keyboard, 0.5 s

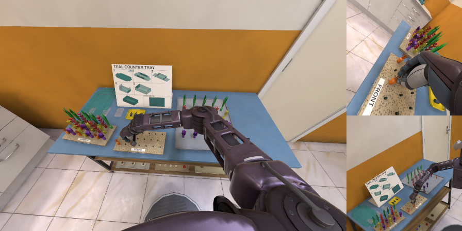R -238 569 301, -1 100 0, -97 -1 24, 1, tips 12 32 104, 19 45 105, 6 46 105, -8 34 56, -18 33 50. Base. Head -12 50. Camera 646, 0 77 64, 100 0 0

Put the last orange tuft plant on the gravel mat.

> d50 r44 w5 z29 thumb 0 -13 0 index -1 8 -2 middle -1 9 -2
